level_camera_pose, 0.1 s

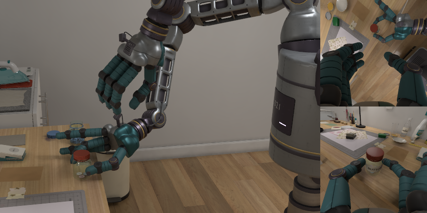R -249 749 1452, -69 24 -68, -72 -9 69, 59, tips 0 -44 233, 37 163 207, 0 43 236, -37 163 207. L -106 488 1384, -38 93 2, 65 25 72, 76, tips 0 53 232, 37 -50 235, 0 -50 235, -37 -50 235. Camera 796, 1 34 94, 100 -2 0
R438687613431524432428491569059t500500500i500500500m500500500r500500500 L473622596462593502565525572076t500500500i500500500m500500500r500500500

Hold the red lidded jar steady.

R438687613431524432428491569042t500525491i500490508m500460485r500490508 L473622596462593502565525572075t500499500
